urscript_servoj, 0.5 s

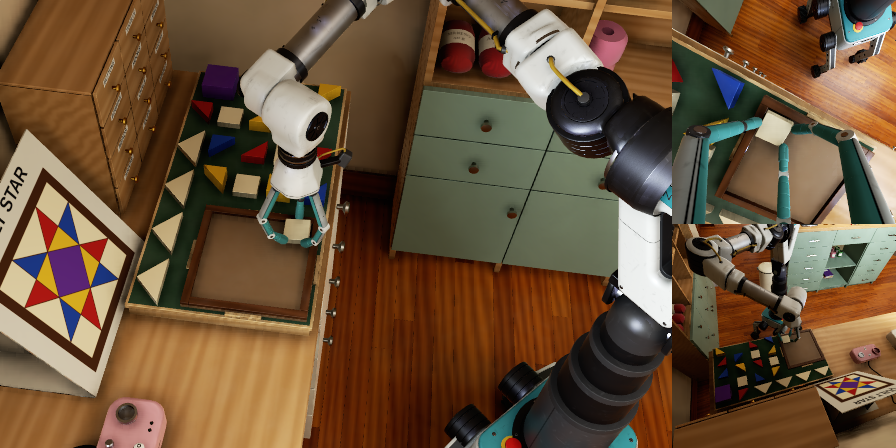R joints 55 103 -68 113 -89 72 148, 329 -490 60, 0 0 -100, 73 68 0, 42, tips 0 -44 199, 17 9 199, -16 9 199. Torso joints 309. Base. Camera 855 156 1165, -43 -44 -79, -77 63 6
servoj([0.9627, 1.7954, -1.1863, 1.9646, -1.5480, 1.2638, 2.5859])
rq_move(194)
set_thumb([0.000, -0.044, 0.199])
set_index([0.017, 0.009, 0.199])
set_middle([-0.016, 0.009, 0.199])
set_torso([0.309])
set_base([0.000, 0.000, 0.0000])

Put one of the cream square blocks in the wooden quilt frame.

servoj([0.9590, 1.7990, -1.1919, 1.9696, -1.5505, 1.2540, 2.5878])
rq_move(217)
set_thumb([0.000, -0.038, 0.199])
set_index([0.016, 0.005, 0.199])
set_middle([-0.016, 0.006, 0.198])
